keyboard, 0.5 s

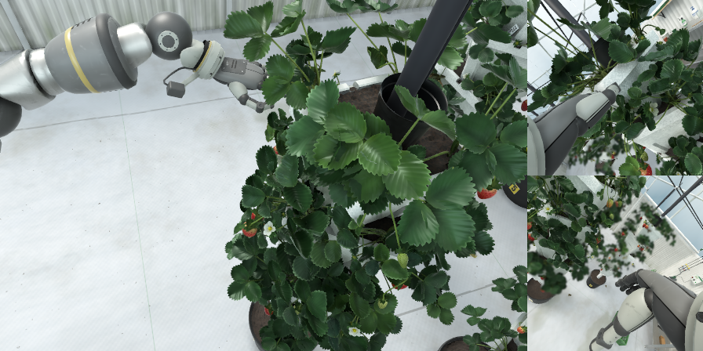R -1 516 -28, 0 100 0, 96 0 29, 81, tips 13 -10 103, 18 89 104, 3 90 105, -11 90 102, -24 88 86. L 36 512 500, 38 93 -4, -92 38 9, 36, tips 46 -76 57, 17 -120 81, 3 -130 85, -15 -122 82, -32 -104 71. Camera 644, 7 82 57, 100 -9 0

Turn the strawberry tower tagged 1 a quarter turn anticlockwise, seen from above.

L> a18 s51 q5 thumb -1 0 -1 index 8 -1 -4
